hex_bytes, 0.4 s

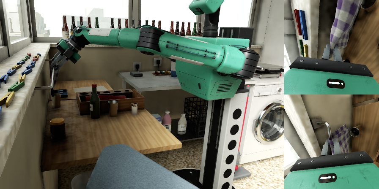R -488 182 1251, -67 71 -24, 66 71 24, 13. L -416 182 1055, -66 71 -24, 67 70 25, 13. Camera 450, 1 28 96, 100 -3 0

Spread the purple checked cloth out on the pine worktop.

8047F87B0800800800E4A8018057C0800800800E53
